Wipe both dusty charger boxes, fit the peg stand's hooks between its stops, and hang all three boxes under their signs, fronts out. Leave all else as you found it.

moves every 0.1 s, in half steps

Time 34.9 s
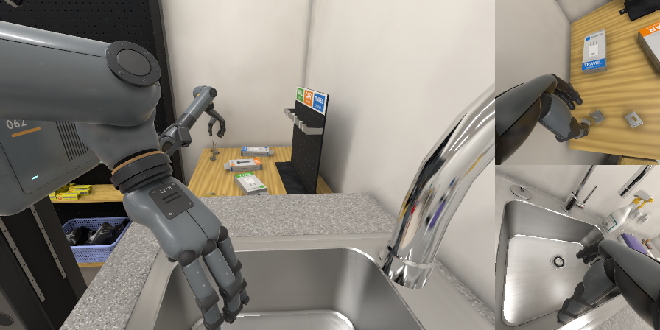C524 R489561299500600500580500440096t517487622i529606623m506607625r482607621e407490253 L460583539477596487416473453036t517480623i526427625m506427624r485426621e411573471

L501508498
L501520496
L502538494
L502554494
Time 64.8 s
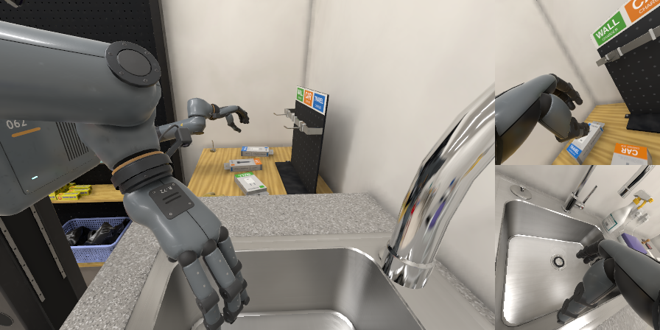C524 R489561299500600500580500440096t517487622i529606623m506607625r482607621e407490253 L495560495550581530445556438037t517480623i526427625m506427624r485426621e375568483

L436534581487476525500e470490502
L435536583487476525500e471492502
L436536581487478523500e473492503
L436534581485478522500e478490502
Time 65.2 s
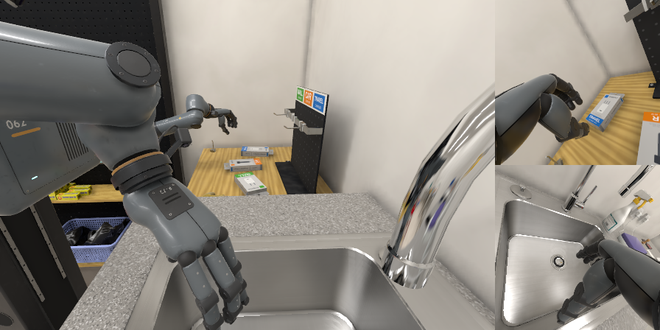C524 R489561299500600500580500440096t517487622i529606623m506607625r482607621e407490253 L480568512529592527448539424037t517480623i526427625m506427624r485426621e369566483

L436534581485478522500e484490503
L436536581487478523500e488488504
L436536581487478523500e493486508
L438536580485478522500
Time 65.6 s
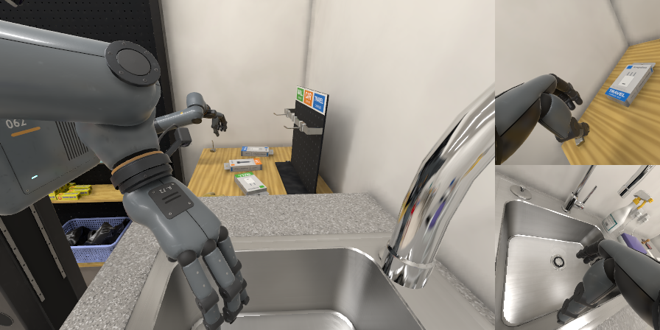C524 R489561299500600500580500440096t517487622i529606623m506607625r482607621e407490253 L466576530509598520456522413037t517480623i526427625m506427624r485426621e365564484

L442534575488480521500
L454526562492484516500
L464518544493488512500
L482508521495494507500
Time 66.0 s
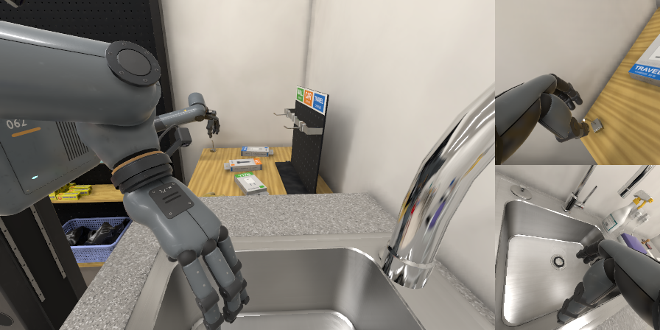C524 R489561299500600500580500440096t517487622i529606623m506607625r482607621e407490253 L455583543495599512465509407037t517480623i526427625m506427624r485426621e366562485

hold
L500500500
hold
L500502500
L498512506500498500500
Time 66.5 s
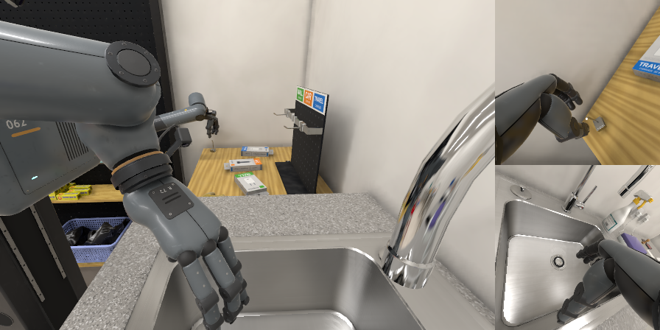C524 R489561299500600500580500440096t517487622i529606623m506607625r482607621e407490253 L454583544494599511465508407037t517480623i526427625m506427624r485426621e366562486

L497524509497498501500
L497542514495498502500
L497556514e498506495
L497564509498498499500e495510492
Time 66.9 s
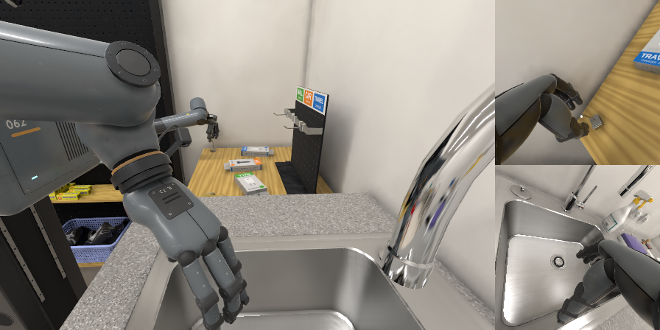C524 R489561299500600500580500440096t517487622i529606623m506607625r482607621e407490253 L453591546492599509466505406037t517480623i526427625m506427624r485426621e366563485

L496566505
L497558501500500500500
L500546500
L501534498
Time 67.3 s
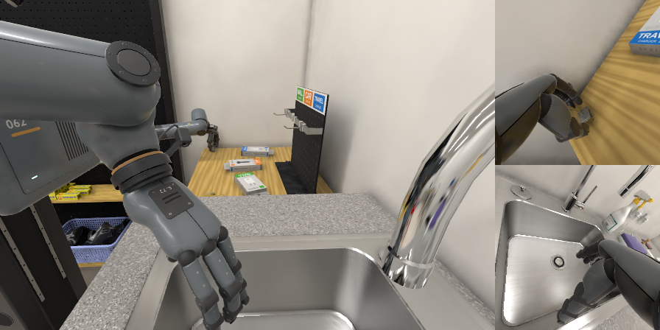C524 R489561299500600500580500440096t517487622i529606623m506607625r482607621e407490253 L453604546492599508467505406037t517480623i526427625m506427624r485426621e366566482

L500520500
L500508500
hold
hold
L502502501t500497500i500503500m500502500r500503500
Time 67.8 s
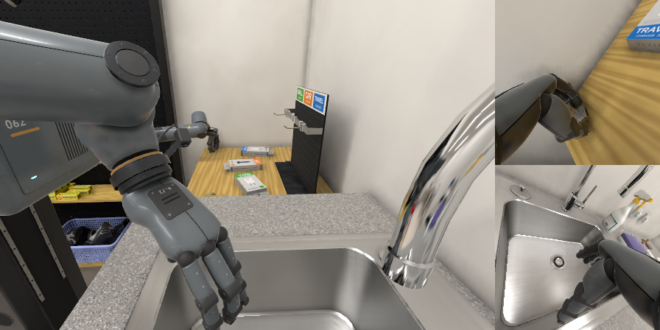C524 R489561299500600500580500440096t517487622i529606623m506607625r482607621e407490253 L453606546492599508467505406037t517480623i526427625m506427624r485426621e366567482

L504500500t500495500i500505500m500504500r500506500
Li500505500m500504500
Lt501496500i500505500m500504500r501506500
Lt500496500i500505500m500504500r501506500
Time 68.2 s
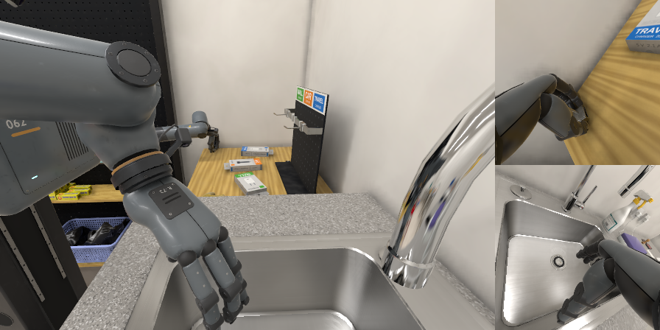C524 R489561299500600500580500440096t517487622i529606623m506607625r482607621e407490253 L454606546492599508467505406028t516476623i525432625m506431624r486433621e366567482

Li500505500m500504500r501506500
Lt500501500i500501500m500502500r501506500
Lt501497499i500502499m500500499r500502500
Lt501492498i500504498m500501499
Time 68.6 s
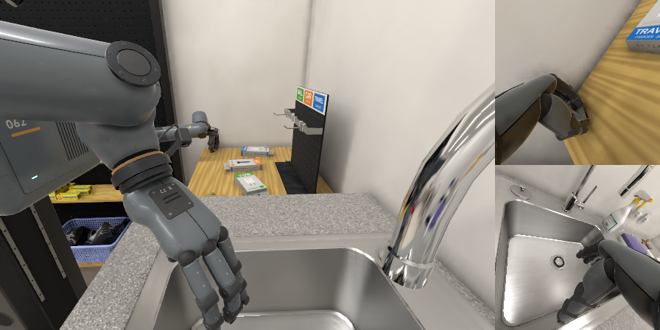C524 R489561299500600500580500440096t517487622i529606623m506607625r482607621e407490253 L454606546492599508467505406026t516476623i525434625m506433624r486440621e366567482

Lt501488497i500506498
Lt501490498m500502500
hold
hold
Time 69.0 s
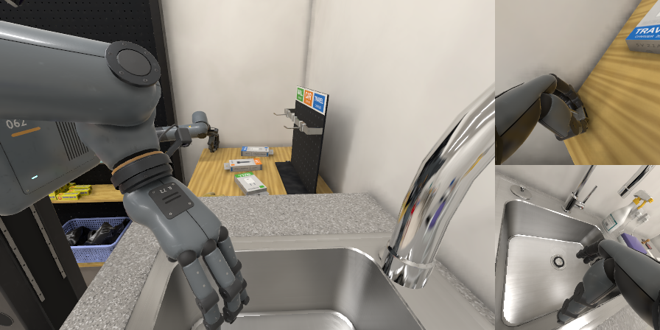C524 R489561299500600500580500440096t517487622i529606623m506607625r482607621e407490253 L454606546492599508467505406024t516474623i525434624m506432624r486439621e366567482

L500494500m500503499
L499488497
L501480492
L500476487
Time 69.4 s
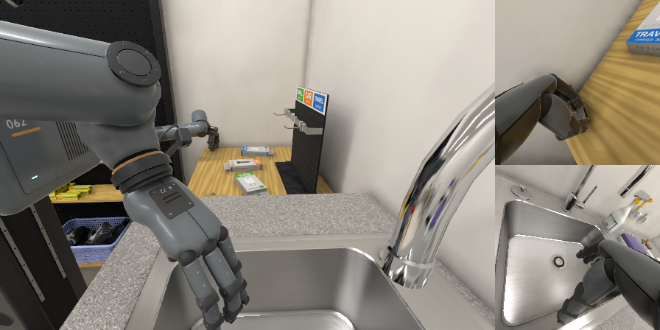C524 R489561299500600500580500440096t517487622i529606623m506607625r482607621e407490253 L454604545492599508467505406024t516474623i525434624m506433624r486439621e366567482

L499478485
L499482485
L499490491
hold
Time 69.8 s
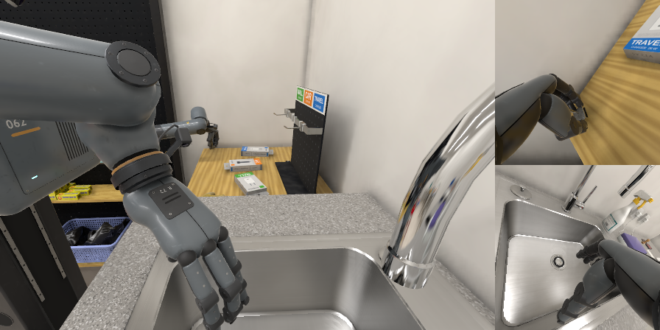C524 R489561299500600500580500440096t517487622i529606623m506607625r482607621e407490253 L454600543492599508467505406024t516474623i525434624m506433624r486439621e365566482

hold
L510500480
L520502456e506502500
L530502436
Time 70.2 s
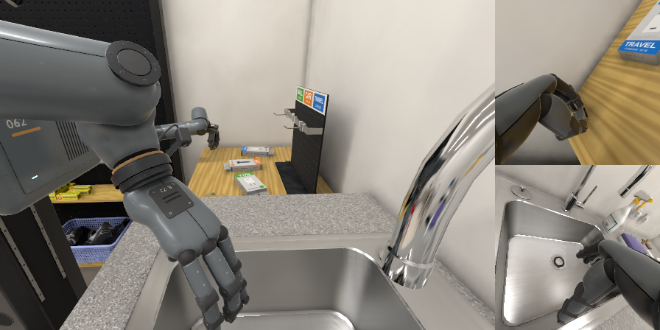C524 R489561299500600500580500440096t517487622i529606623m506607625r482607621e407490253 L456600538492599508467505406024t516474623i525434624m506433624r486439621e366567482

L536502426
L536504426
L533510435
L522520457497500501500
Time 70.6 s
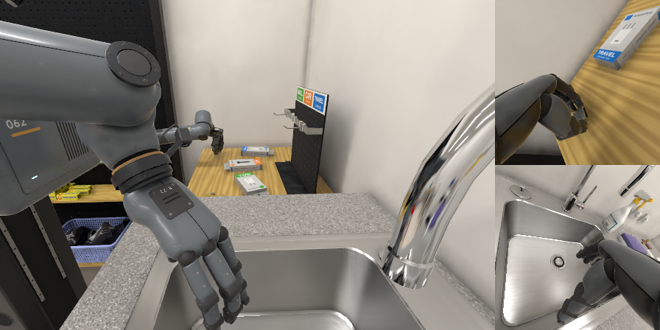C524 R489561299500600500580500440096t517487622i529606623m506607625r482607621e407490253 L463601523492599509467506406024t516474623i525434624m506433624r486439621e370570480

L510528478
L503524493
L500516500
L500508500
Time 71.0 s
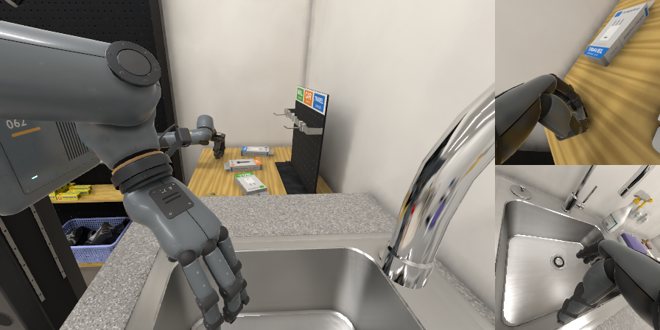C524 R489561299500600500580500440096t517487622i529606623m506607625r482607621e407490253 L465606520492599508467505406024t516474623i525434624m506433624r486439621e371572479

hold
hold
Lt502494499i500504499
Lt501498500i500501500m500501500
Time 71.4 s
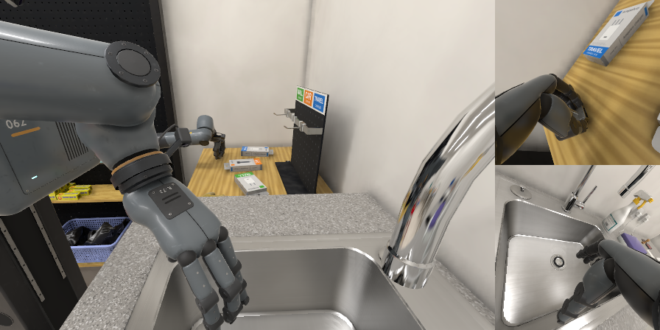C524 R489561299500600500580500440096t517487622i529606623m506607625r482607621e407490253 L465606520492599508467505406024t516474623i525434624m506433624r486439621e371572479

Lt500501500i500499500m500499500
Lt500501500i500499500m500498500r500498500
Lt500502500i500498500m500498500r500497500
Lt500503500i500498500m500498500r500497500
Lt500506500i501495500m500496500r499494500
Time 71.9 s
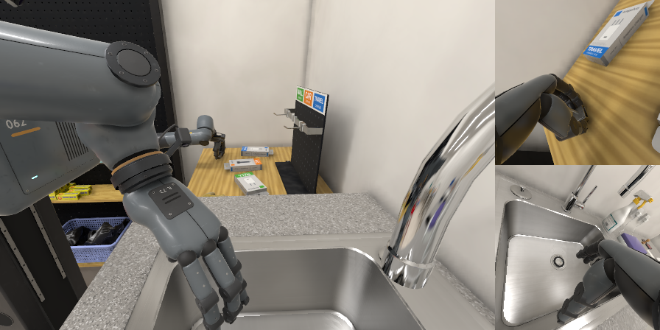C524 R489561299500600500580500440096t517487622i529606623m506607625r482607621e407490253 L465606520492599508467505406028t516475623i526431625m506430625r486436621e371572479

Lt500507501r499490500
Lt501508501m500497500r499491500
Lt501507501i500498500
Lt501507501
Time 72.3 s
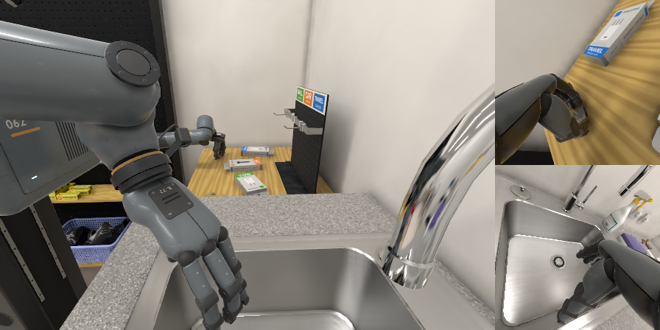C524 R489561299500600500580500440096t517487622i529606623m506607625r482607621e407490253 L465606520492599508467505406037t517480623i526426625m506426625r485426621e371572479

L498502499
L498500499
L500494500
L500484500e499492508
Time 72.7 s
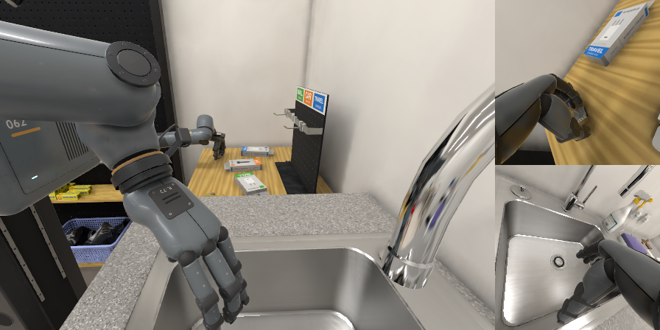C524 R489561299500600500580500440096t517487622i529606623m506607625r482607621e407490253 L465605520492599508467504406042t517485624i526426625m506426625r485426621e371572479

L500462500t500498500e502488511
L500444500t500496500e507486511
L500428500e510484512
L500426500e513484516
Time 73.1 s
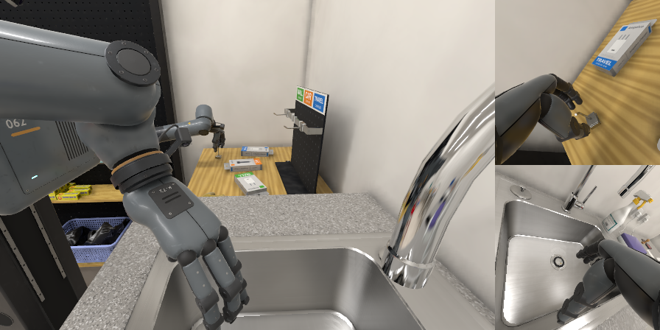C524 R489561299500600500580500440096t517487622i529606623m506607625r482607621e407490253 L464592520492599508467505406039t517481624i526426625m506426625r485426621e372569482

L501434498e514486514
L501450498
L500474500
L499492502
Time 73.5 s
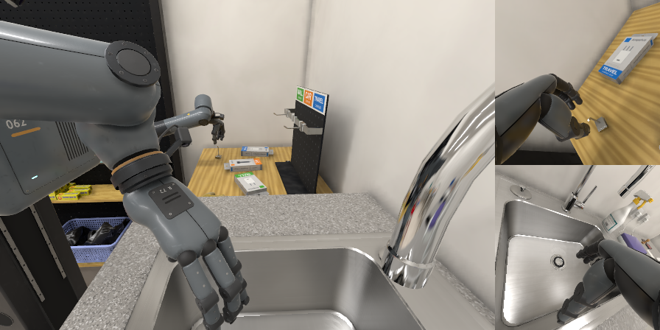C524 R489561299500600500580500440096t517487622i529606623m506607625r482607621e407490253 L465584520492599508467505406039t517481624i526426625m506426625r485426621e374566484

hold
L500500500
hold
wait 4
L502494494510506497500t500499500i500501500
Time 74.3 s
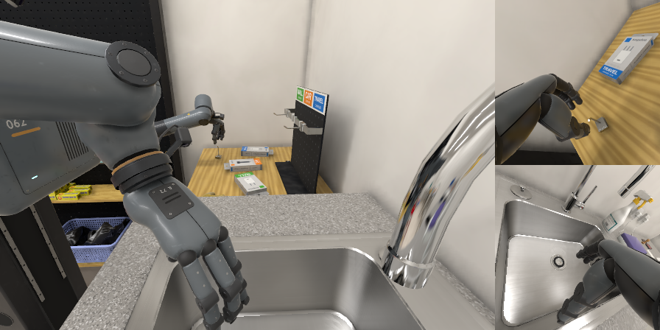C524 R489561299500600500580500440096t517487622i529606623m506607625r482607621e407490253 L465583520492599508467505406038t517481624i526426625m506426625r485426621e375566484

L506484489520514492500
L508476484529522490500
L511470483537528486500
L511466481544530484500e447482499
